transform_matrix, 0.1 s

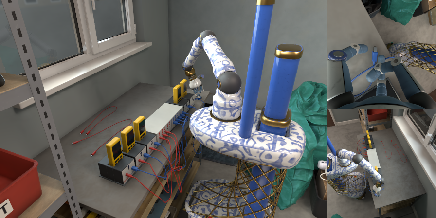R 336 -431 788, -37 -15 -92, -56 82 9, 30, tips 0 -43 142, -18 -10 95, -4 3 144. Base. Camera -142 1044 1501, 42 -78 -47, -89 -46 -4
matrix: -0.741 -0.560 -0.370 0.336 -0.547 0.824 -0.151 -0.431 0.390 0.091 -0.916 0.788; gripper: 0.030; thumb: 0.000 -0.043 0.142; index: -0.018 -0.010 0.095; middle: -0.004 0.003 0.144
base: 0.000 0.000 0.000

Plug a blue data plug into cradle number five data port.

matrix: -0.741 -0.560 -0.370 0.336 -0.547 0.823 -0.152 -0.431 0.390 0.090 -0.917 0.780; gripper: 0.029; thumb: 0.000 -0.042 0.142; index: -0.018 -0.010 0.096; middle: -0.004 0.003 0.145
